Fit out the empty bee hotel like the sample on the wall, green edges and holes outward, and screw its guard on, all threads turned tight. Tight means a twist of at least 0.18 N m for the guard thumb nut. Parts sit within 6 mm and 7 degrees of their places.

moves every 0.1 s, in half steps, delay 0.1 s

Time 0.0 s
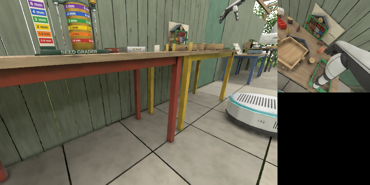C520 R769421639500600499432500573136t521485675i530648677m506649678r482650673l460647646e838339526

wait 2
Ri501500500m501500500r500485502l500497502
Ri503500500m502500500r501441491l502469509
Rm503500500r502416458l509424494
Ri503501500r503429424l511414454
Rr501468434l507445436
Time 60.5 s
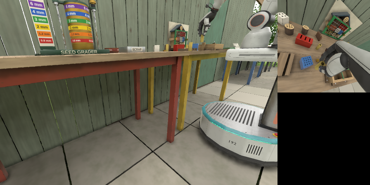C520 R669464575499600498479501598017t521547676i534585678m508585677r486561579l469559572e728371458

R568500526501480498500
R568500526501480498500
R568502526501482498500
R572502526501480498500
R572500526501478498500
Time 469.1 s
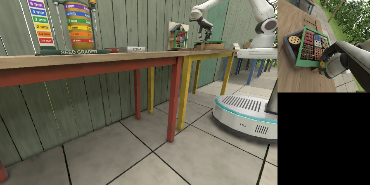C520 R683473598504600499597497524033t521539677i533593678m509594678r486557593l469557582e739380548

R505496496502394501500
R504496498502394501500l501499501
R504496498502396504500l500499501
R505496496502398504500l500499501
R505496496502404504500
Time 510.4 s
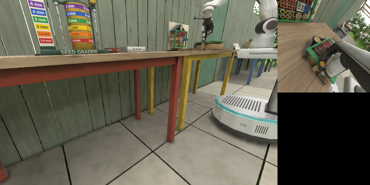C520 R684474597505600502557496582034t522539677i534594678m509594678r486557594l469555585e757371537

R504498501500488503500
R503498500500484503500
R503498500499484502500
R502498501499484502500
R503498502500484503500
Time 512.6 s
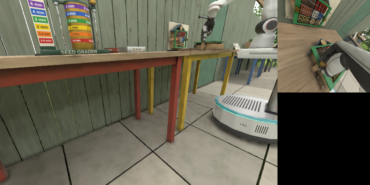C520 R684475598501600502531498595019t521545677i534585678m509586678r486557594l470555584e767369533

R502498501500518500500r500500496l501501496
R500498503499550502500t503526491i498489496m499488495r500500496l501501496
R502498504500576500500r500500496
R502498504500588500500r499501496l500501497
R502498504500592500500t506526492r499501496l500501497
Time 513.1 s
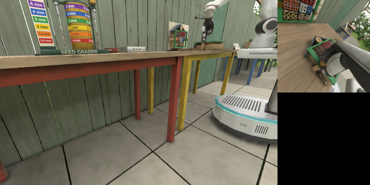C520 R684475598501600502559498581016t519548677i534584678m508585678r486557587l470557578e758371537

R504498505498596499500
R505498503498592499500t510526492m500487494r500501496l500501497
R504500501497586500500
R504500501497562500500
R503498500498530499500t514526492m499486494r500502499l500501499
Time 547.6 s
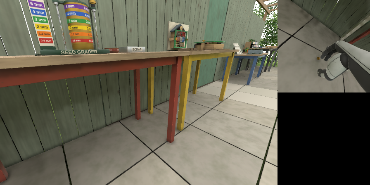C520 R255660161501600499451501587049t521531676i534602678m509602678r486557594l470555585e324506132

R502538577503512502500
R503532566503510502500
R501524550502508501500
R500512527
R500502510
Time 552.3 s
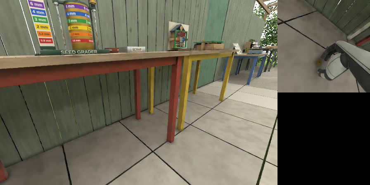C520 R251695181500600499445501583049t521531676i534602678m509602678r486557594l470555585e316537145

hold
R501498498
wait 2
R491500499t500503500i500498500m500497500
R482504497500498500500t500504500i500496500m500495500
R481504496i500496500
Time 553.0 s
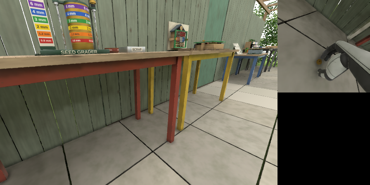C520 R250695180500600499445501583049t521532676i534602678m509602678r486557594l470555585e315537145

R484504498t501503500i500499500m500499500r500500499l500500499
R490506500t501510498i499496499m500496498r500501497l500501497
R496508499t501500500i500499500m500499500r499500500l501500500
Rt500505499i499496499m500496499r500500498l501500499
Rt499495501i500501500m500501501r500500502l500499502
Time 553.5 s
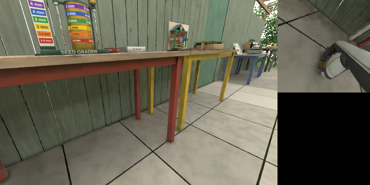C520 R247697179501600499444501583034t522541675i533596677m509596677r486557592l470556583e315541144

Ri500501501l500500501
Rm500502501
Rt500501501i500499501m500498501
Rt500504501i500494500m500496501
R502500501i500494500m500495500
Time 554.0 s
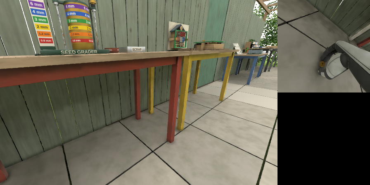C520 R247698179500600499444501583038t521537677i533597678m509595678r486557594l470556585e315541144

Rt500505500i500494500m500494500
R500498500t500506500i500494500m500494500
Ri500494500m500494500
Rt500505500i500493500m500494500
Rt500505499i500494499m500494499
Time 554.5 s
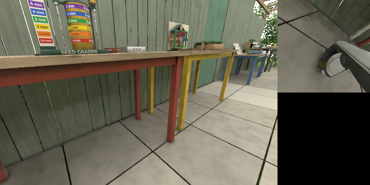C520 R247698179500600499444501583021t521544677i534587679m509587679r486557594l470556585e315541144

Ri500497499m500497499
Rt501514496i499495498m500495497r500500497l500500497
Rt502522493i498491497m500491496r500500496l501500496
Rt502524492i498489496m499490495r500500496l501501496
R500496500i498488496m499488495r500500496l501501496
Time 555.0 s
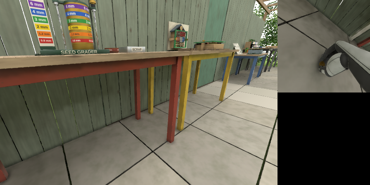C520 R247698179500600499444501583017t521547676i534585678m509585678r486557591l470556582e315541144

R500484500r500500496l501501496
R500470500r500500496
R500454493r500501496l500501497
R504442481501498498500r500501496l500501497
R506428467
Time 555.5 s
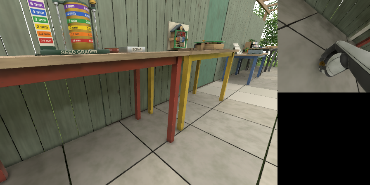C520 R247691178500600500444500583016t521547676i534584678m509585678r486558585l470557576e315536144

R508420457500496500500r499501496l500501497
R508416447500494500500
R509416445498492499500
R510416441498492499500r500502499l500501499
R510418441498492499500
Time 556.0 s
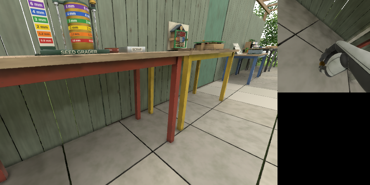C520 R249670166499600500440499580016t521547676i534584678m509585678r486558580l469559573e320516136

R511416436500492497500
R511420436500492497500r499502499
R510420431498490499500
R510424431498490499500
R510422426498490499500
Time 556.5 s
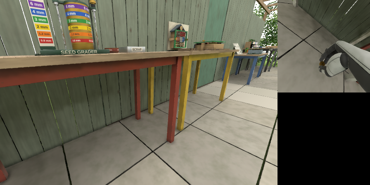C520 R251650150499600501434499576016t521547676i534584678m509585678r485561579l469560572e329497126

R510422424498490499500
R509424421498488499500
R511426422500486497500
R511424422500484497500
R510424424498482499500
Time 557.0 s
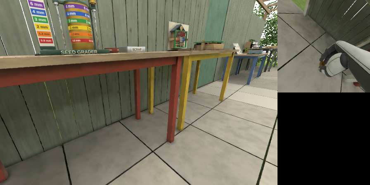C520 R254628128499600501426499568016t521547676i534584678m509585678r485561579l469560572e343483117

R510418424497480498500
R511416429498478496500
R511414432498474499500
R512414435498472499500
R512412438498472499500
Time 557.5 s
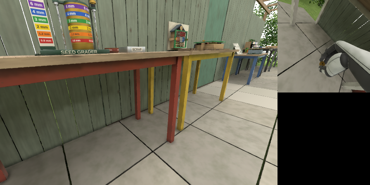C520 R256606109499600501414499551016t521547676i534584678m509585678r485561579l469560572e359472113

R509408438498470499500
R510408441498466499500
R510406444498464499500
R512404445498464499500
R511406449500464497500
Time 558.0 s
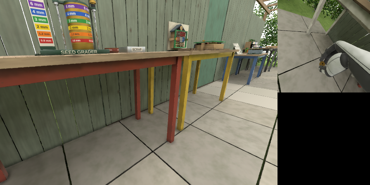C520 R259582093499600501403499524016t521547676i534584678m509585678r485561579l469560572e376465115

R510406451498462499500
R511406454498462499500
R510412458498462499500
R509418463498464499500
R508436471498474499500
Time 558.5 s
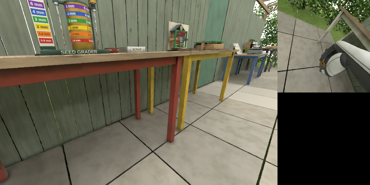C520 R262558081499600501400499490016t521547676i534584678m509585678r485561579l469560572e388462119

R505452479498480499500
R504474488
hold
hold
hold
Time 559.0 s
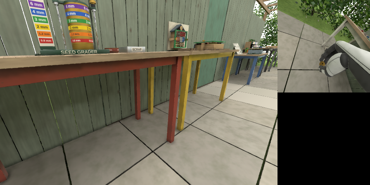C520 R263550077500600501402500478016t521547676i534584678m509585678r485561579l469560572e390461119

hold
R500498500t503522493i497487496
R500494500
R502488501e500490500
R502480501e500480500
R500474500e498474499
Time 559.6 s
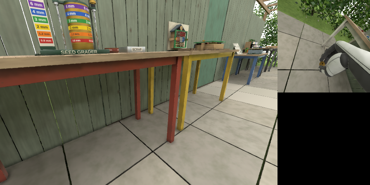C520 R263549077500600500402500478016t522547676i533584678m508584678r485561579l469560572e390461119

R500470500e498470499
R502462501e500464500
R502454501e500458500
R502450501e500456500
R500446500e502458501
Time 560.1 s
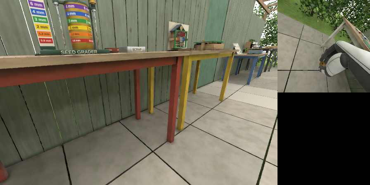C520 R263540077500600500402500478016t522547676i533584678m508584678r485561579l469560572e390452120

R500450500e500460500
R502458501e500460500
R502460501e498458499
R502456501e500458500
R500458500e498460499
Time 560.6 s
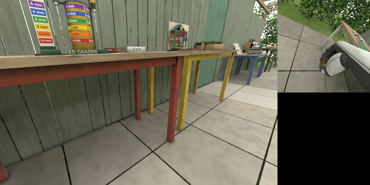C520 R263528077500600500402500478016t522547676i533584678m508584678r485561579l469560572e390440120

R502458501e500460500
R502458501e500460500
R502460501e498460499
R500458500e498458499
R502458501e498458499
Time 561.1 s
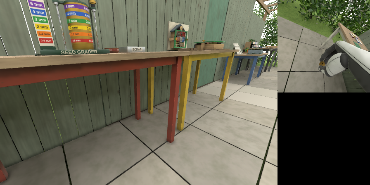C520 R263517077500600500402500478016t522547676i533584678m508584678r485561579l469560572e390429120

R502454501e500458500
R502456501e500458500
R500458500e498460499
R502460501e498460499
R502456501e500458500
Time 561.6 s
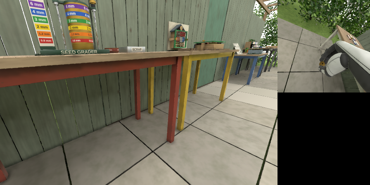C520 R263505077500600500402500478016t522547676i533584678m508584678r485561579l469560572e390418120

R502456501e500458500
R502458501e498458499
R502458501e498460499
R502456501e500458500
R502454501e500458500
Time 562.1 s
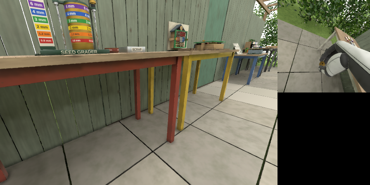C520 R263495077500600500402500478016t522547676i533584678m508584678r485561579l469560572e390407120

R502458501e498458499
R500456500e498458499
R502458501e498460499
R502456501e500460500
R502458501e500460500
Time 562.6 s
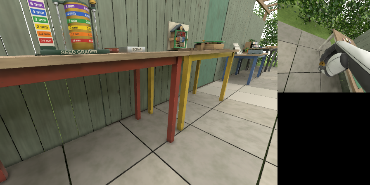C520 R263484077500600500402500478016t522547676i533584678m508584678r485561579l469560572e390395120

R502458501e498460499
R502458501t501522493i498487495m500490495e498460499
R502460501e498460499
R502458501e498458499
R502458501e498458499
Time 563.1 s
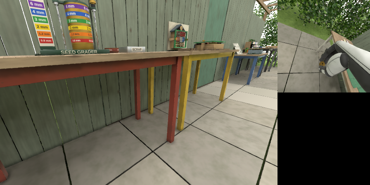C520 R263472077500600500402500478016t521547676i534584678m509585678r485561579l469560572e390384120

R502456501e500458500
R502456501e498458499
R502462501e497458500
R502470501e496460499
R502478501e496470499
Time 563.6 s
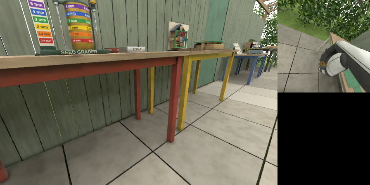C520 R263461077500600500402500478016t520547676i534584678m509585678r485561579l469560572e390373120

R502484501t504522493e498484499
R502490501
hold
hold
hold
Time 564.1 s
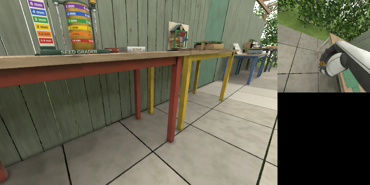C520 R263458077500600500402500478016t521547677i534584678m509585678r485561579l469560572e390369119

hold
B500497500
B500493500
B501489500
B501485500
B501480500
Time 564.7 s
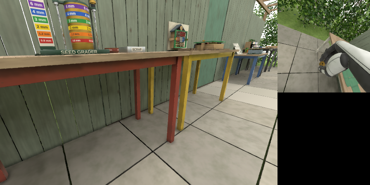C520 R265457079500600500402500478016t521547677i534584678m509585678r485561579l469560572e392369121

B502475500
B502471500
B502468501
R502498501 B502463501
B503459500
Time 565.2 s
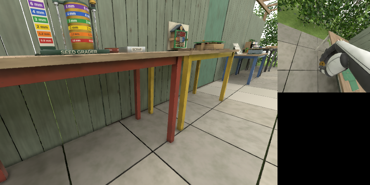C520 R274457089500600500402500478016t521547677i534584678m509585678r485561579l469560572e401369132

B503456500
B503452500
B503449500
B504446500
B504443501
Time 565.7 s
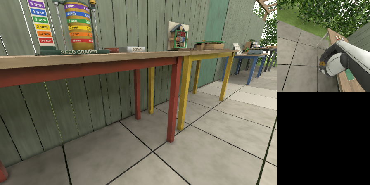C520 R291457107500600500402500478016t521547677i534584678m509585678r485561579l469560572e418369150

B504440501
B504437501
B504434500
B505432500
B505430500
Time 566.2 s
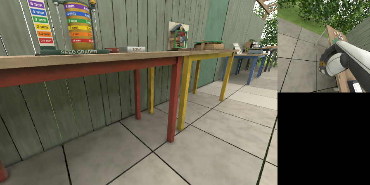C520 R314457131500600500402500478016t521547677i534584678m509585678r485561579l469560572e441369174

B505429501
B504428501
B504428501
B505426500
B505426500
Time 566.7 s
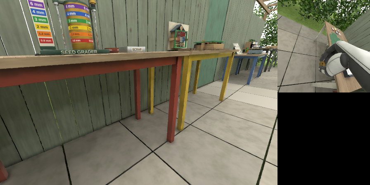C520 R340457159500600500402500478016t521547677i534584678m509585678r485561579l469560572e467369203

B505425501
B505425501
B505425500
B505425500
B505426501
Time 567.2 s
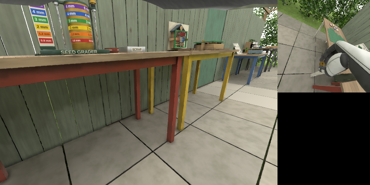C520 R368457189500600500403500478016t521547677i534584678m509585678r485561579l469560572e495369233

B505427501
B504429500
B504430500
B505432501
B505434501
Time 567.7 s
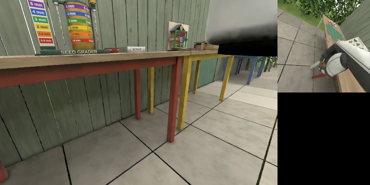C520 R395457218500600500403500478016t521547677i534584678m509585678r485561579l469560572e522369262

B504436500
B504438500
B504440501
B503444501
B503447500
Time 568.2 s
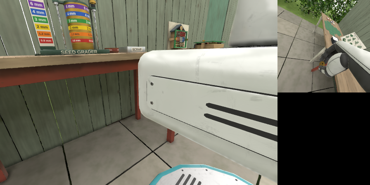C520 R419457244500600500403500477016t521547677i534584678m509585678r485561579l469560572e545369287

B503451500
B503454500
B503458500
B503461500
B503465501
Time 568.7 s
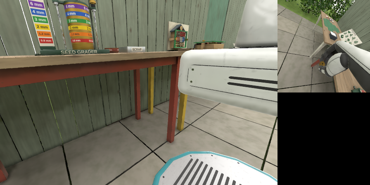C520 R435457261500600500403500477016t521547677i534584678m509585678r485561579l469560572e563369307

B502468501
B502473500
B501477500
B501482500
B501486500
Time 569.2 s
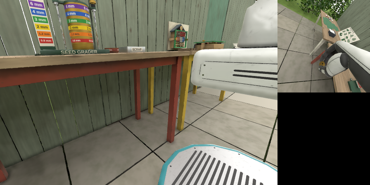C520 R448457275500600500403500477016t521547677i534584678m509585678r485561579l469560572e574369319

B501491500
B500495500
hold
B500496500
Rt504523493m499490497 B501492500
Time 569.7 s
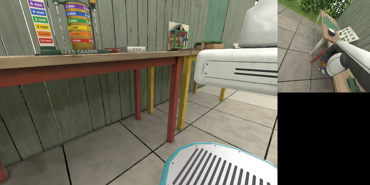C520 R451457278500600500403500477016t521547677i534584678m509585678r485561579l469560572e577369322

B501487500
B501482500
B501478501
B502474501
B502470500
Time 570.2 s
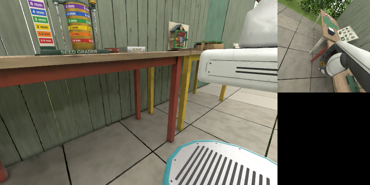C520 R456457284500600500403500477016t522547677i534584678m508584678r485561579l469560572e583369328

B502466500
B502462500
B503458501
B503454501
B503450501
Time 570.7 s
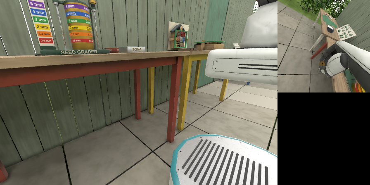C520 R469457298500600500403500477016t522547677i534584678m508584678r485561579l469560572e595369342

Rt502522493 B504447500
B504445501
B504442501
B504439501
B504436501
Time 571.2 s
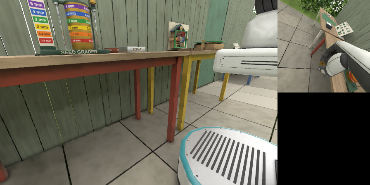C520 R488457319500600500403500477016t522547677i534584678m508584679r485561579l469560572e615369364

B504434501
B504431501
B505429501
B505428501
B505428500
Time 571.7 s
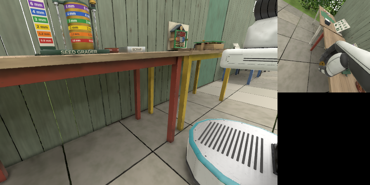C520 R513457345500600500403500476016t522547677i534584678m508584679r485561579l469560572e639369391

B505426501
B505425501
B505426501
B505424501
B505424501
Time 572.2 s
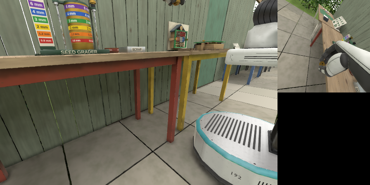C520 R540457375500600500403500476016t522547677i534584678m508584679r485561579l469560572e666369421

B504425501
B504427501
B505428501
B505428501
B505428501
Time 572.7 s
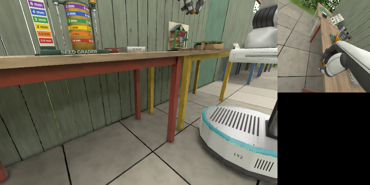C520 R567457405500600500403500476016t522547677i534584678m508584679r485561579l469560572e693369451

B505429501
Rt501522493i497487495m500490495 B505431501
B504434501
B504436501
B504439500
